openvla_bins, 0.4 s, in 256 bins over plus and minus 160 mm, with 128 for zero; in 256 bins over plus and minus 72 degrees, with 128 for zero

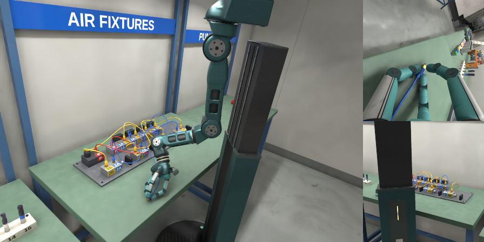R -136 322 980, -38 79 -48, -85 -50 -14, 15, tips 0 -15 153, 14 8 153, -14 8 153. Base. Camera 730, 12 -90 -41

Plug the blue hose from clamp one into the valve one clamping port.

128 128 129 128 128 128 0 128 134 125 121 124 123 136 123 123 128 128 128
